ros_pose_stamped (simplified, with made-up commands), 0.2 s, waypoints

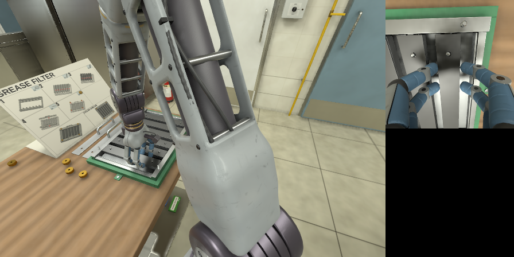R 719 -77 41, 1 1 -100, -37 93 1, 34, tips 18 -25 146, 18 25 146, -18 25 146, -18 -25 146. Base. Camera 277 126 535, 53 -58 -62, -74 -67 0
pose: {position: {x: 0.7190, y: -0.0769, z: 0.0415}, orientation: {x: -0.186, y: 0.983, z: 0.004, w: 0.004}}
gripper: {position: 0.0345}
thumb: {thumb_x: 0.0185, thumb_y: -0.0254, thumb_z: 0.1465}
index: {index_x: 0.0184, index_y: 0.0250, index_z: 0.1460}
middle: {middle_x: -0.0184, middle_y: 0.0252, middle_z: 0.1463}
ring: {ring_x: -0.0184, ring_y: -0.0253, ring_z: 0.1463}
base: {forward: 0.0000, left: 0.0000, turn_left: 0.000}

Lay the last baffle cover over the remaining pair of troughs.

pose: {position: {x: 0.7234, y: -0.0759, z: 0.0641}, orientation: {x: -0.171, y: 0.985, z: 0.004, w: 0.004}}
gripper: {position: 0.0271}
thumb: {thumb_x: 0.0185, thumb_y: -0.0198, thumb_z: 0.1455}
index: {index_x: 0.0184, index_y: 0.0176, index_z: 0.1446}
middle: {middle_x: -0.0184, middle_y: 0.0178, middle_z: 0.1449}
ring: {ring_x: -0.0184, ring_y: -0.0172, ring_z: 0.1448}
